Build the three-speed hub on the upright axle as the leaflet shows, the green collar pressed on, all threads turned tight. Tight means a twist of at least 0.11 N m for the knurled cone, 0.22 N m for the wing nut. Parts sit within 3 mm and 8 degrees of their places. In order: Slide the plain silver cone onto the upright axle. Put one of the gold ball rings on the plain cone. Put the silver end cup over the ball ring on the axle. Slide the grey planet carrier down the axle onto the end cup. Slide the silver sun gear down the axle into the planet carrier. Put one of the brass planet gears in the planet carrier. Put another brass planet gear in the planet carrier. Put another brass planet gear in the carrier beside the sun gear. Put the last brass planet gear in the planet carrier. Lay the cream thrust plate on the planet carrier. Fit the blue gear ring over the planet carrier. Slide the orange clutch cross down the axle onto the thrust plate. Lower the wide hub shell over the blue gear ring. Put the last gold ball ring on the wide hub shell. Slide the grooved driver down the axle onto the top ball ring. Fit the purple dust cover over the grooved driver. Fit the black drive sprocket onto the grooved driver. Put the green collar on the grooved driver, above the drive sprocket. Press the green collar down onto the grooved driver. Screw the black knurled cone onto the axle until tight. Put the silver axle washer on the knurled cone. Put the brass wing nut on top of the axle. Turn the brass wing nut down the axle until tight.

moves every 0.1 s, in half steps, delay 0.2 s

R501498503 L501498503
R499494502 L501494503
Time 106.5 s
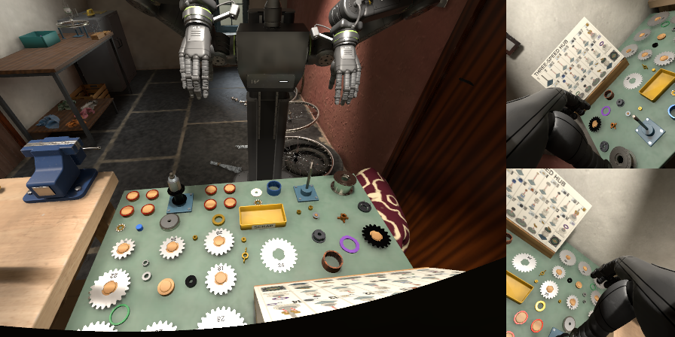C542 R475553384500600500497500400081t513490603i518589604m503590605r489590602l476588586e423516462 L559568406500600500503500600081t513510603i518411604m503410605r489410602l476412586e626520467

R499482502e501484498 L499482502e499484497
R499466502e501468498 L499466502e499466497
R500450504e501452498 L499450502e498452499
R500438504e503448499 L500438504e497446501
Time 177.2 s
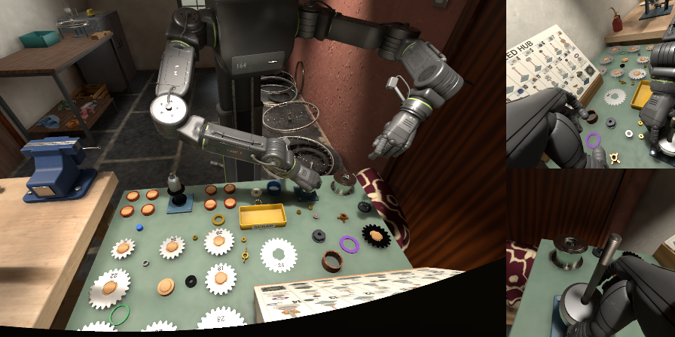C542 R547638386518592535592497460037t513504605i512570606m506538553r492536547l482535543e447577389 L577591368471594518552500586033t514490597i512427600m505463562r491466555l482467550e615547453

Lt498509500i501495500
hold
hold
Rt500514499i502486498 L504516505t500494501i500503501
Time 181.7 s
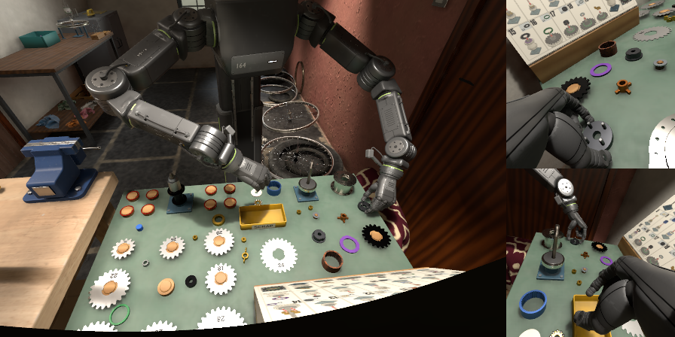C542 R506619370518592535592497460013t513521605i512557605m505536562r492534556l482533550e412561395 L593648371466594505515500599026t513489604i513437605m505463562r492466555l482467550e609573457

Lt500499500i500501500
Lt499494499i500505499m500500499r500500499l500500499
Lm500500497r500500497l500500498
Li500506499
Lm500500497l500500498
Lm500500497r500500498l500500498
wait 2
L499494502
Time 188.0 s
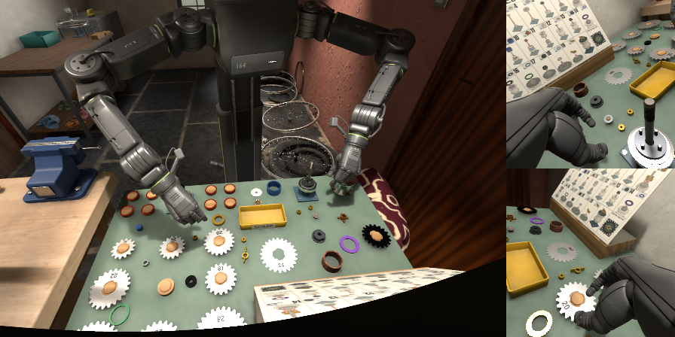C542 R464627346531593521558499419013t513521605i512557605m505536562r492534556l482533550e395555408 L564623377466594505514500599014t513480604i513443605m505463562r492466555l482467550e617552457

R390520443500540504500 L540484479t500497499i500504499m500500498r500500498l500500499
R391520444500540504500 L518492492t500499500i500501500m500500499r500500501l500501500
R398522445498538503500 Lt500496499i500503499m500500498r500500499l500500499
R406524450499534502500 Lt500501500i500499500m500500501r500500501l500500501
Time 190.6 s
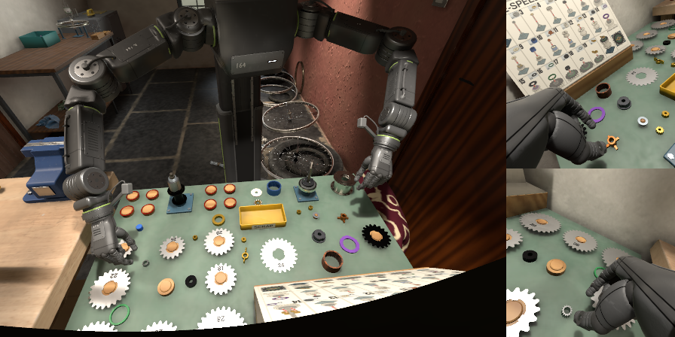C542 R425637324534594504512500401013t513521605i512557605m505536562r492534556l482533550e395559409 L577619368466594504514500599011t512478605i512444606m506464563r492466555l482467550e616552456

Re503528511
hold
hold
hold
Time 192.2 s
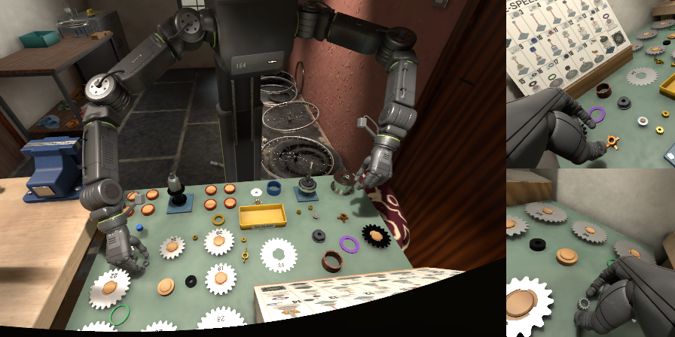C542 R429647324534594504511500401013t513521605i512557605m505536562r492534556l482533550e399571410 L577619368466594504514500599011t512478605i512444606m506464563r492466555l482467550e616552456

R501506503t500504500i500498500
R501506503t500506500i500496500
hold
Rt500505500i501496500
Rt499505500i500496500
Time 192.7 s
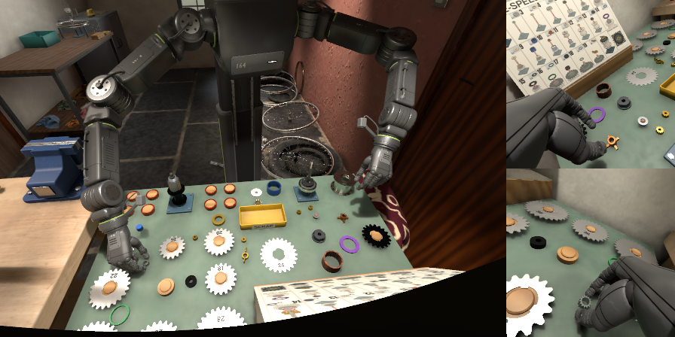C542 R429648324534594504512500401008t513525605i513554605m505536562r492534556l482533550e400572410 L577619368466594504514500599011t512478605i512444606m506464563r492466555l482467550e616552456

Rt499505500i500496501 L501498503
Rt500502499i500499500
R502500501t500506498i501495498m500500499r500500499l501500499
Rt500508497i501493497m500500497r500500497l501500498
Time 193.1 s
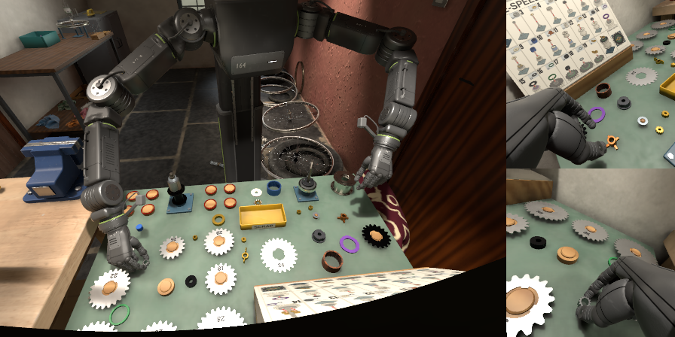C542 R429648324534594504511500401004t513527605i513552606m505536562r492534556l482533550e400572410 L577619368466594504514500599011t512478605i512444606m506464563r492466555l482467550e616552456

hold
Rm500500497l500500498
Rt500505499i501496499m500500497r500500498l500500498
hold
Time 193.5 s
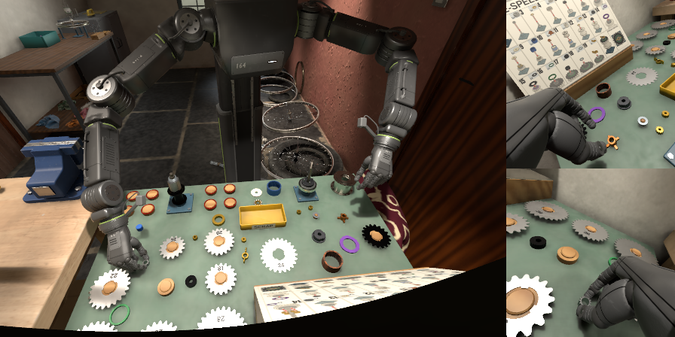C542 R429648324534594504511500401003t513528604i513551605m506537560r492534553l482533548e400572410 L577619368466594504514500599011t512478605i512444606m506464563r492466555l482467550e616552456

Rr500501498l500501499
Rl500501499
R501494503
R501486503
R502478504
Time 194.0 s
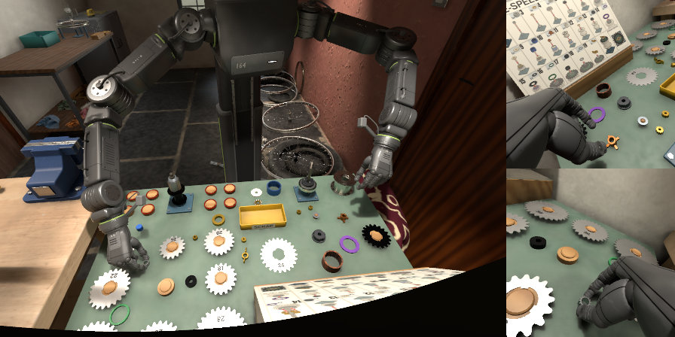C542 R429648324534594504511500401003t513528605i513551605m506537557r492534551l482534546e400572410 L577619368466594504514500599011t512478605i512444606m506464563r492466555l482467550e616552456

R508476507500498500500
R515476511
R524478514500494500500
R535476520500492500500
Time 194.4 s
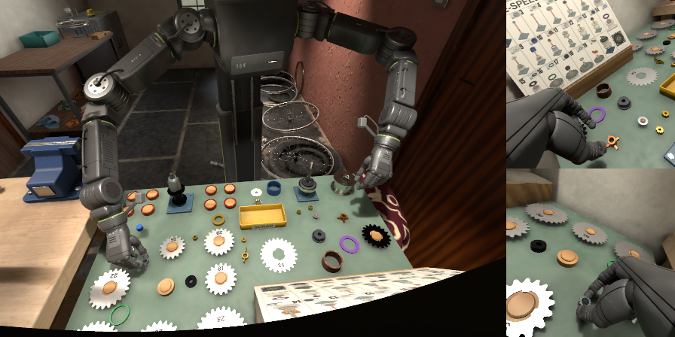C542 R430645325534594504512500401003t513528605i513551605m506537557r492534551l482534546e398569411 L577619368466594504514500599011t512478605i512444606m506464563r492466555l482467550e616552456

R547474527500490500500
R557470533500488500500
R564470537500488500500
R569470540500486500500i500495498
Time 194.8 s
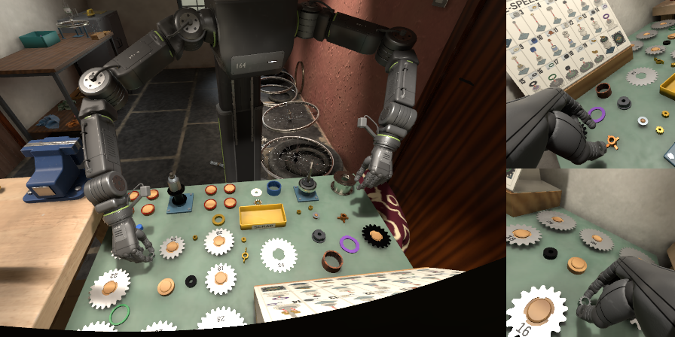C542 R435642327534594505515500401003t513528605i513551605m506537557r492534551l482534546e396566411 L577619368466594505514500599011t512478605i512444606m506464563r492466555l482467550e616552456

R571470541500486500500t500506498i500494498m500500499
R571470541501486498500t501507498i501493498r500501499l500500499
R571470541501486498500t501508498m500501498
R571472541501486498500r500501498
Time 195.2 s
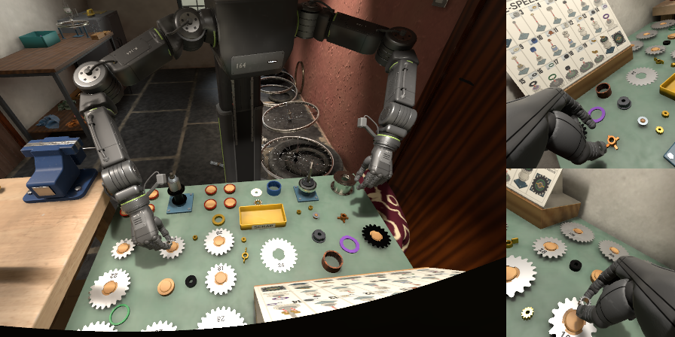C542 R448636334533594508524500403003t513528605i513551605m506537557r492534551l482534546e394562412 L577619368466594505514500599011t512478605i512444606m506464563r492466555l482467550e616552456

R571472541500486500500l500501499
R571472541500486500500i501492498m500500499
R571472541500486500500
R573472542500486500500
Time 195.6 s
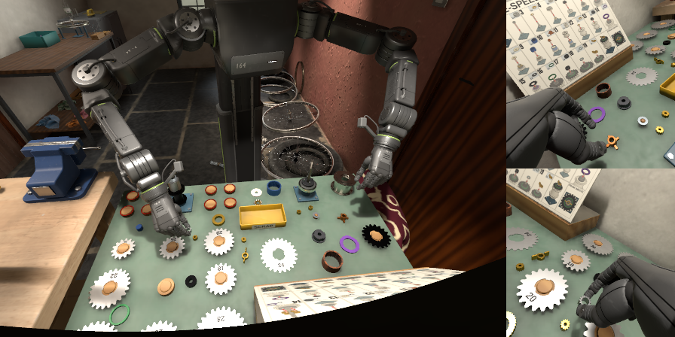C542 R459632340532594511531500405003t513529605i513551605m506538555r492536549l482534545e394562412 L577619368466594505514500599011t512478605i512444606m506464563r492466555l482467550e616552456

R573474542501486498500
R571476541501486498500
R571476541500486500500
R572476539500486500500t500506498i501494498
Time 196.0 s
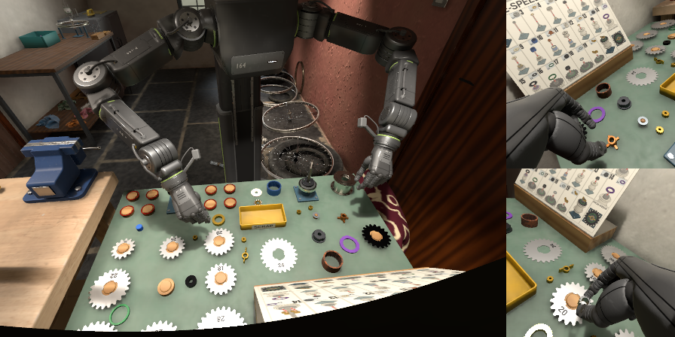C542 R471628347531594513539500408003t513529605i513551605m506538555r492536549l482535544e395563411 L577619368466594504514500599011t512478605i512444606m506464563r492466555l482467550e616552456

R572474539500486500500
R572474539501486498500
R571476541499486497500m500500501r500500501
R573476542499486497500t500505499i500495499l501499501
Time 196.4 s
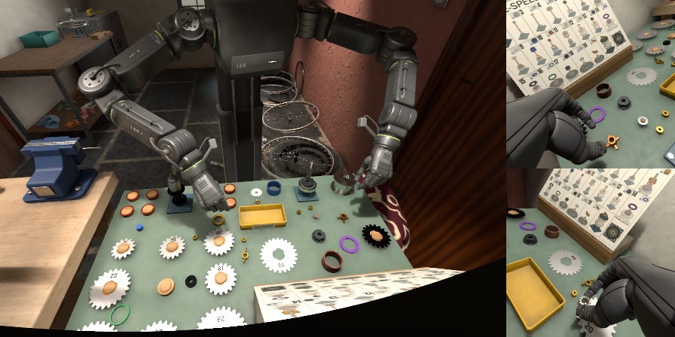C542 R485623354530594516547500412003t513528605i513551605m506538555r492536549l482535544e400567408 L577619368466594504514500599011t512478605i512444606m506464563r492466555l482467550e616552456

R571476541500486500500i500496499m500499502r500499501
R572476539500486500500r500499501
R572478539500486500500l500500501
R571478541500486500500e546516473
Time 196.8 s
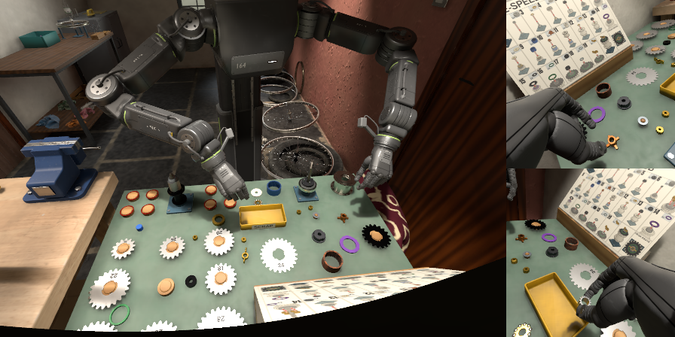C542 R496620360529594518554500416004t513528605i513551606m506537556r492535550l482534545e404570405 L577619368466594504514500599011t512478605i512444606m506464563r492466555l482467550e616552456

R571478541500486500500
R571478541500486500500
R572478539500486500500
R573478542500486500500
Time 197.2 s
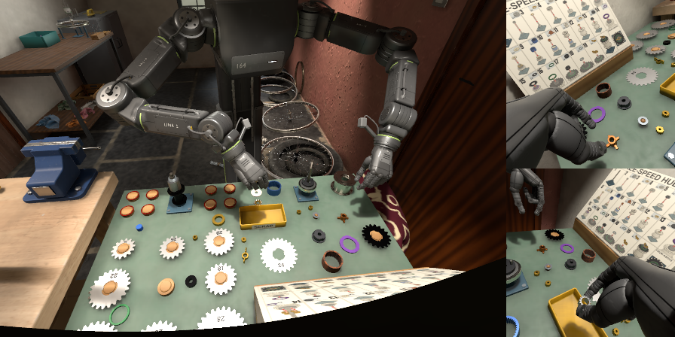C542 R509616367527594521560500420003t513528605i513552606m506536556r492535550l482534546e411573401 L577619368466594504514500599011t512478605i512444606m506464563r492466555l482467550e616552456

R574478540500486500500
R571478541500486500500
R572478539499486497500
R571480541499486497500
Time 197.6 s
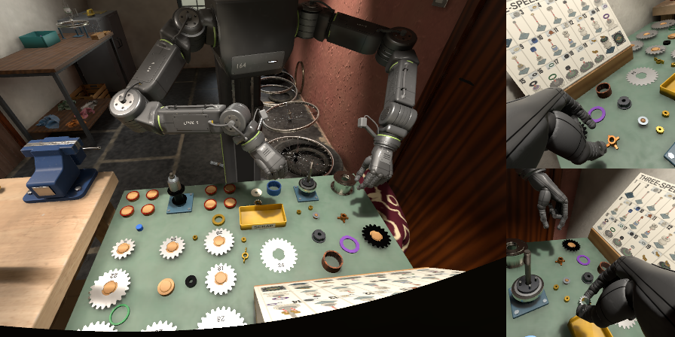C542 R522613373525594523567500426003t513528605i513552606m506536556r492535550l482534546e421577397 L578619368466594504514500599011t512478605i512444606m506464563r492466555l482467550e616552456

R571482541500486500500
R567484539500488500500
R562486536500488500500
R554490531500490500500e554498490
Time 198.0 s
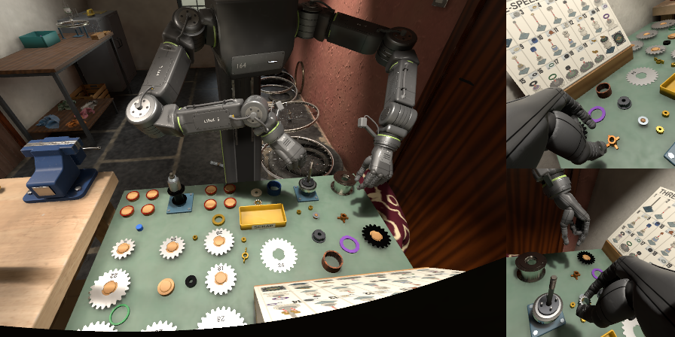C542 R536609381523594525574500432003t513528605i513552606m506536556r492535550l482534546e435579393 L578619368466594504514500599011t512478605i512444606m506464563r492466555l482467550e616552456

R543496525500492500500
R529498517
R515500511499496497500
hold
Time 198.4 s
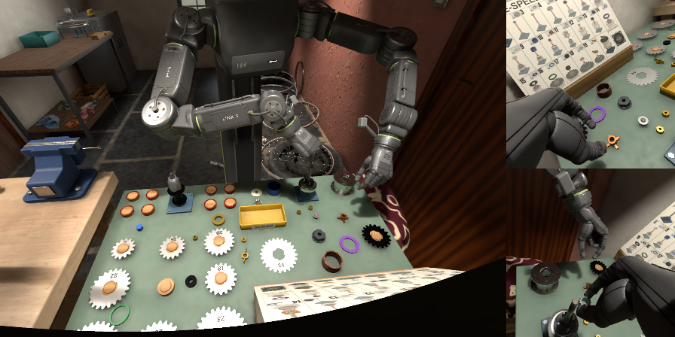C542 R545608386521594527578500437003t513528605i513552606m506536556r492535550l482534546e443579392 L578619368466594504514500599011t512478605i512444606m506464563r492466555l482467550e616551456

hold
R497498501500500500500
hold
hold
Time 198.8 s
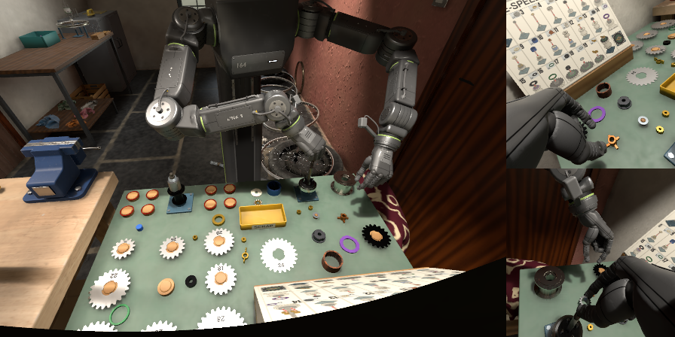C542 R547608386522594527578500438003t513528605i513552606m506536556r492535550l482534546e444580392 L578619368466594504514500599011t512478605i512444606m506464563r492466555l482467550e616551456

R497502501500496500500
R497504501500490500500
R497508501
R497510501
R497512501
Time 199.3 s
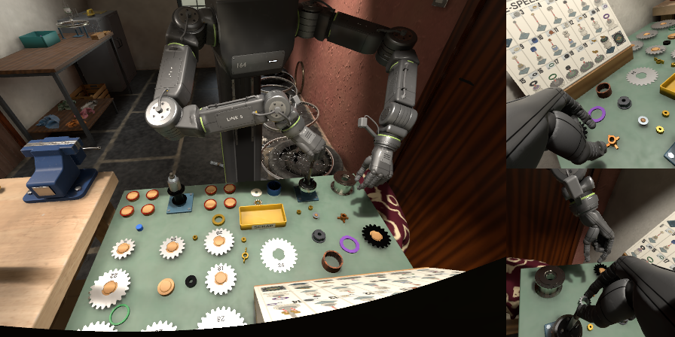C542 R547608386521594528580500440003t513528605i513552606m506536556r492535550l482534546e444579391 L578619368466594504514500599011t512478605i512444606m506464563r492466555l482467550e616551456

R498516503
R498520503t500504499i501494498
R499528502
R497546501
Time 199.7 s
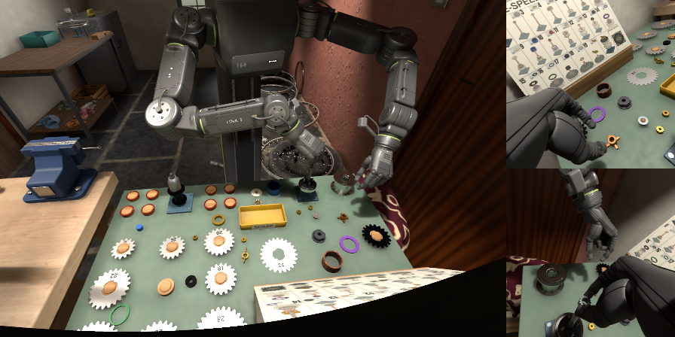C542 R546611386520594528581500441003t513528605i513552605m506536556r492535550l482534546e443580392 L578619368466594504514500599011t512478605i512444606m506464563r492466555l482467550e616551456

R497568501
R499582502
R498586503499500502500
R496572502
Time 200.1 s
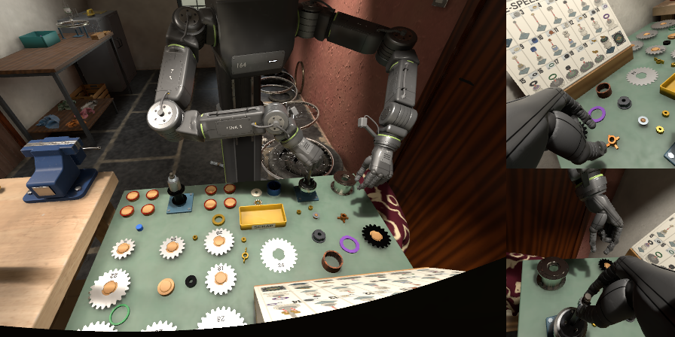C542 R546618386520594528581500441003t513528605i513551605m506536557r492535550l482534546e443583394 L578619368466594504514500599011t512478605i512444606m506464563r492466555l482467550e616551456

R497550501
R497528501
hold
hold
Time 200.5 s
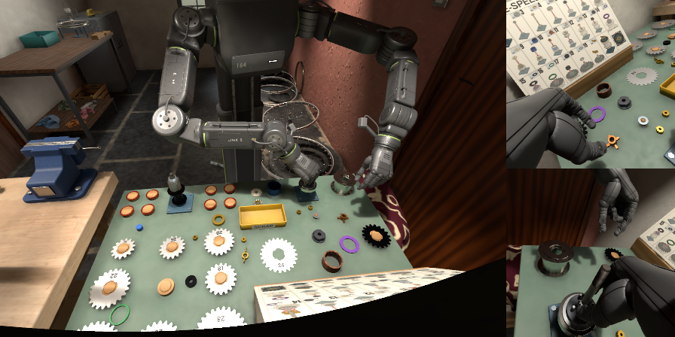C542 R546631386519594528581501441003t513528605i513551605m506536557r492535550l482534546e444588398 L578619368466594504514500599011t512478605i512444606m506464563r492466555l482467550e616551456

hold
Rt499502499i500498499
Rt499500500i500499500
Rt500499500i500501500
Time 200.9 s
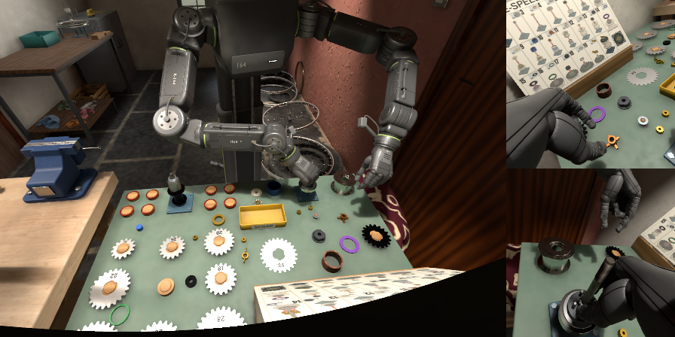C542 R546633386520594528581500441003t514528605i513551605m506536557r492535550l482534546e444588398 L578619368466594504514500599011t512478605i512444606m506464563r492466555l482467550e616551456

Rt500498500i500501500
Rt500497500i500502500
Rt500496500i500503500
Rt499495500i500504500
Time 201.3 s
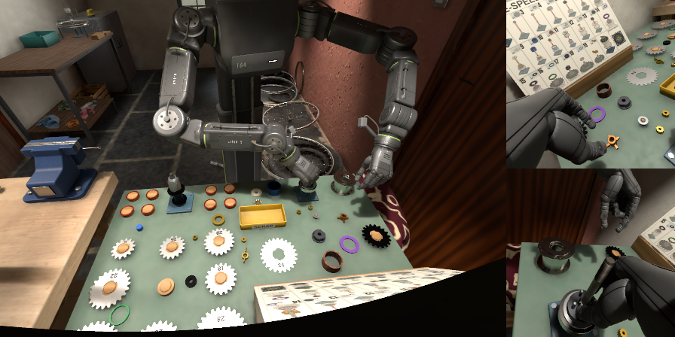C542 R546633386520594528581500441005t514527605i513553605m506537557r492535550l482534546e444588398 L578619368466594504514500599011t512478605i512444606m506464563r492466555l482467550e616552456

Rt499495500i500504500
Rt499495500i500504500
hold
R497494501
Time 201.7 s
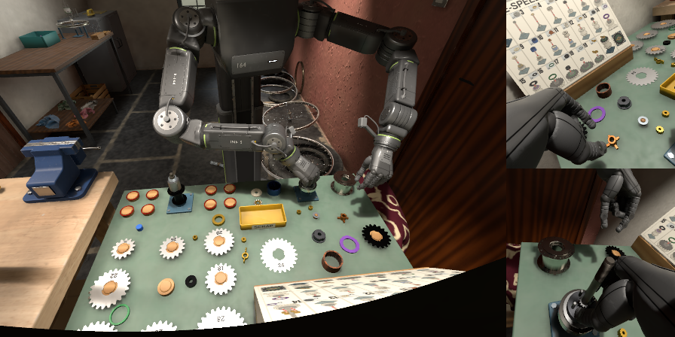C542 R546633386520594528581500441011t514523604i513556605m506537557r492535550l482534546e444588398 L578619368466594504514500599011t512478605i512444606m506464563r492466555l482467550e616551456

R497484498497502501500t499501500m499500506r500499505l500499504
R494474490496506502500t499507499i500495499m500500504r500499504l500499503
R488468477493512505500t500508499i500494499m500500501r500500501l501500500
R478476457489518507500t499500500i500501500m500500502r500500502l500500502
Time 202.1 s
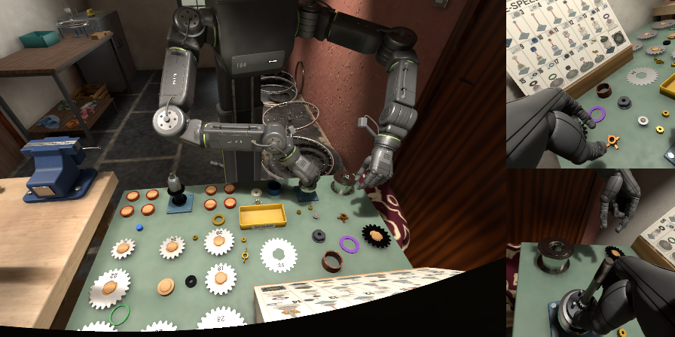C542 R546631386519594527581500441013t513521604i513558605m505536560r492534553l482533548e444588398 L578619368466594504514500599011t512478605i512444606m506464563r492466555l482467550e616551456

R471490435487524511500t500502500i500498500m500500501r500500501l500500501e496484486
R466508423485530514500t500496501i500502501m500500502r500500502
R463524421484532516500l500500501
R465534433485528514500
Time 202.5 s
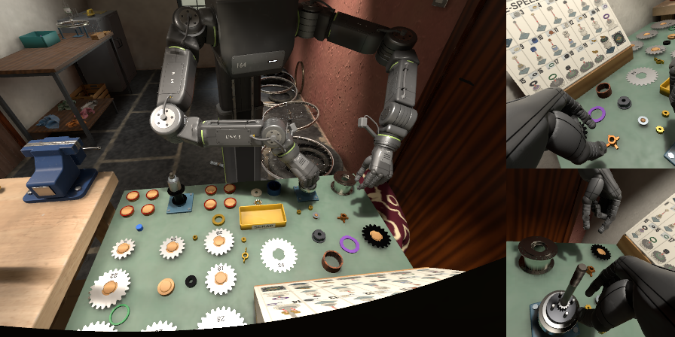C542 R542628377517597519573500432008t513526604i513555605m505536561r492534555l482533549e443585396 L578619368466594504514500599011t512478605i512444606m506464563r492466555l482467550e616552456

R473540454488522514500
R483534474491516508500i499500500
hold
hold
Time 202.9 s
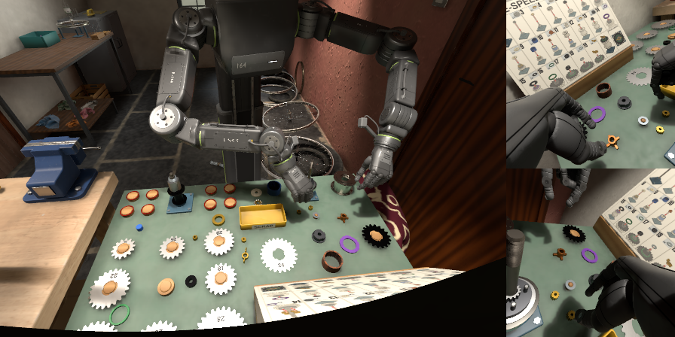C542 R537634366511599509562501421011t513523605i513556605m505536562r492534555l482533550e443587397 L578619368466594504514500599011t512478605i512444606m506464563r492466555l482467550e616552456

hold
hold
hold
hold
hold
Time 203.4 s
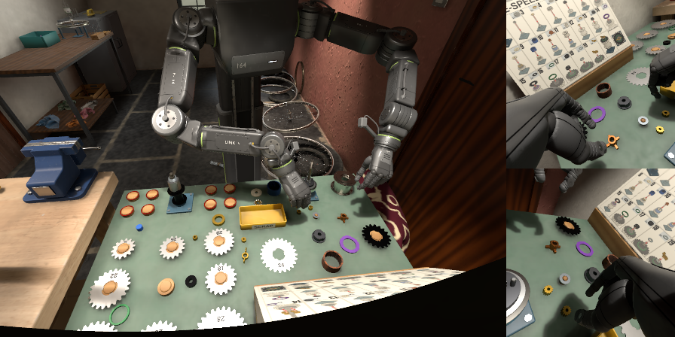C542 R536636365510599507559500420011t513523605i512557605m506536562r492534555l482533550e444587397 L578619368466594504514500599011t512478605i512444606m506464563r492466555l482467550e616552456

R497500501
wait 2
Re503484488
Re502460469
Re504440456
Re507428451
Re513424454
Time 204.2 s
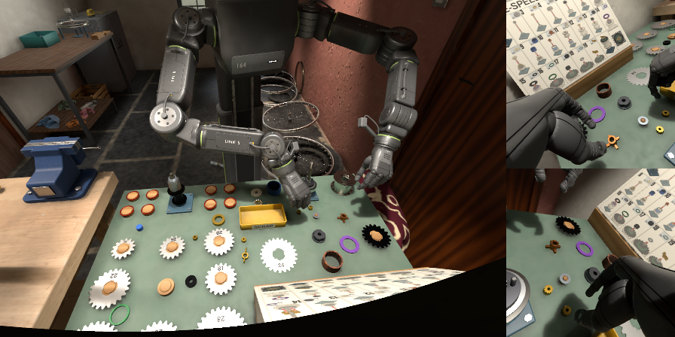C542 R536636365510599507559500420011t513523605i512557605m506536562r492534555l482533550e443585395 L578619368466594504514500599011t512478605i512444606m506464563r492466555l482467550e616552456

R496498502e518422457
Re524422463
Re523434472
hold
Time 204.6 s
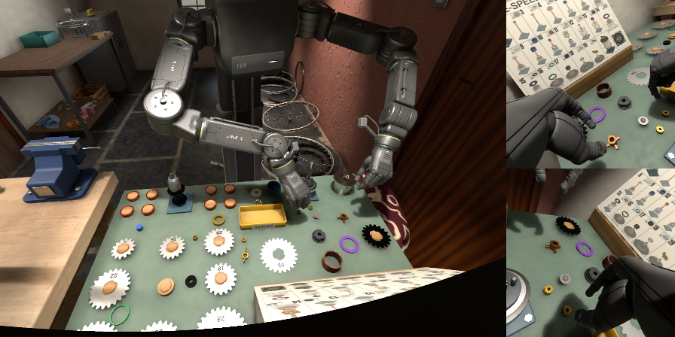C542 R536636365510599507559499420011t513523605i512557605m506536562r492534555l482533550e446569386 L578619368466594504514500599011t512478605i512444606m506464563r492466555l482467550e616552456

hold
hold
hold
R501512503502502501500
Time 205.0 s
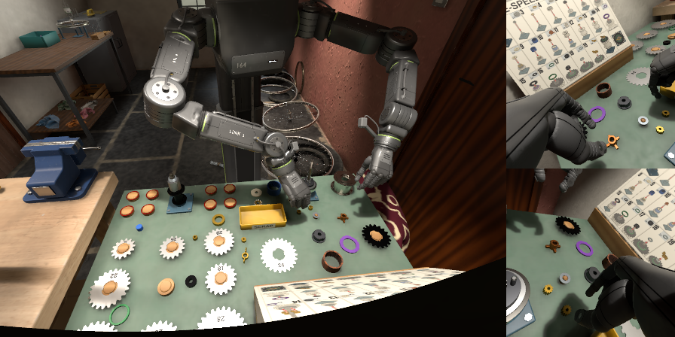C542 R536636365510599507559500419011t513523605i512557605m506536562r492534555l482533550e447564384 L578619368466594504514500599011t512478605i512444606m506464563r492466555l482467550e616551456

R504524505500506500500
R506538506500508500500
R506544506500508500500
R503542506500506500500
R503534506
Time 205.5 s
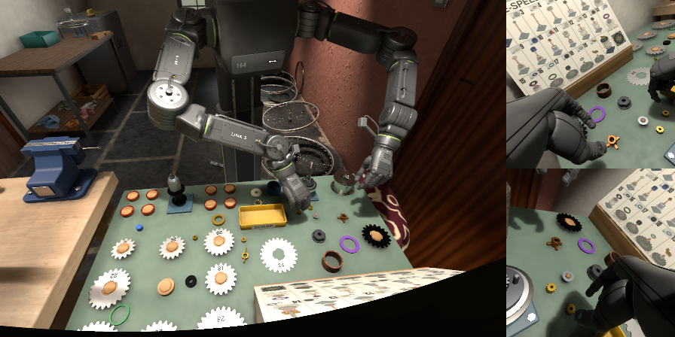C542 R537640365510599507557500418011t513523605i512557605m506536562r492534555l482533550e449566385 L578619368466594504514500599011t512478605i512444606m506464563r492466555l482467550e616551456

R500522504
hold
hold
hold
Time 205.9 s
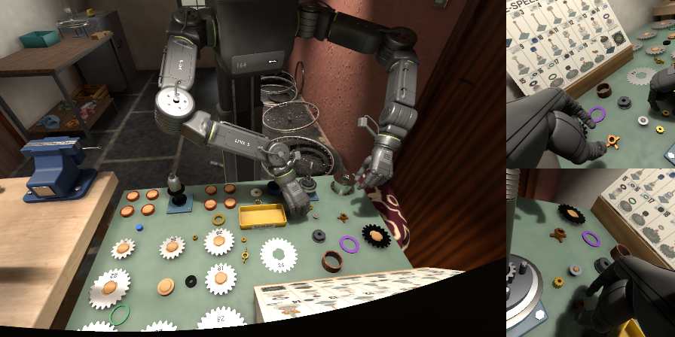C542 R537647366510599507555500416011t513523605i512557605m506536562r492534555l482533550e451571387 L578619368466594504514500599011t512478605i512444606m506464563r492466555l482467550e616551456

hold
R500502500
R500506500t500504500i500497500
R500506500t500506500i501495500
Ri501494500
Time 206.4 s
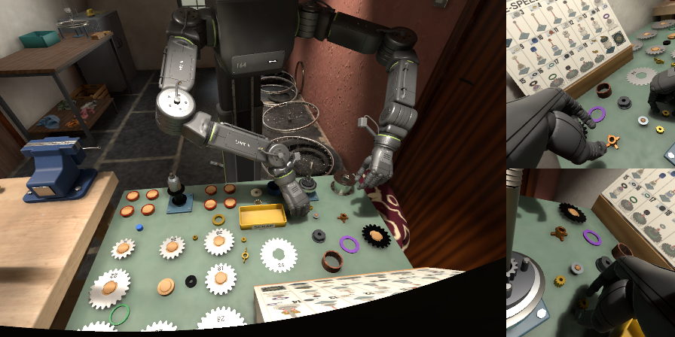C542 R538647366510599507555500416011t513523605i512557605m506536562r492534555l482533550e451571387 L578619368466594504514500599011t512478605i512444606m506464563r492466555l482467550e616551456

Rt500505500i501494500
Rt500505500i500495500
Rt500501499i500498499
Rt501506498i501494498r500500499l501500499
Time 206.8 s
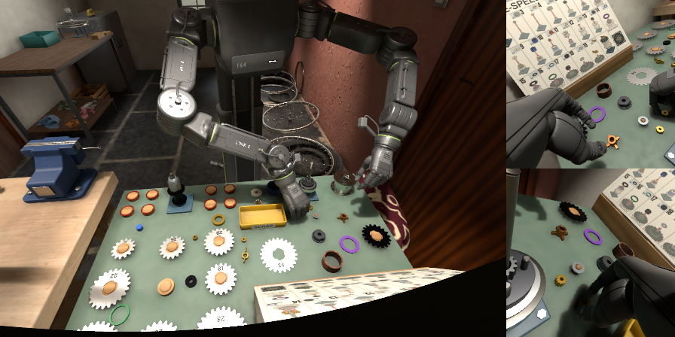C542 R538648366510599507555500417002t513529605i513551606m506536562r492534555l482533550e452572387 L578619368466594504514500599011t512478605i512444606m506464563r492466555l482467550e616551456

Rt501509497i502491497m500500497r500500497l501500498
Ri501492497
Rl500500498
Rm500500497r500500498l500500498
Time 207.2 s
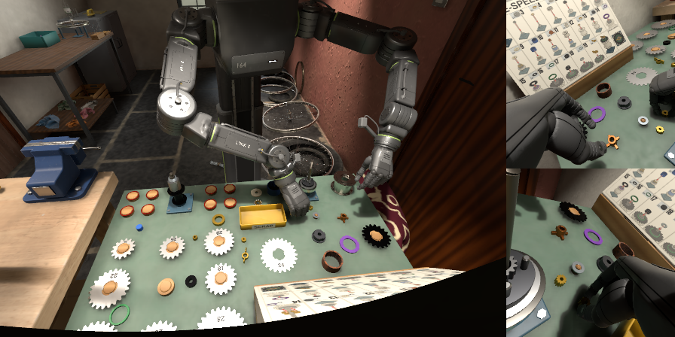C542 R538648366510599507555500416001t513529605i514549605m506536560r492534553l483533549e452572387 L578619368466594504514500599011t512478605i512444606m506464563r492466555l482467550e616551456

Rt501509497r500500498
Rm500500497r500500498l500500498
hold
Rm500500497r500500498l500501498
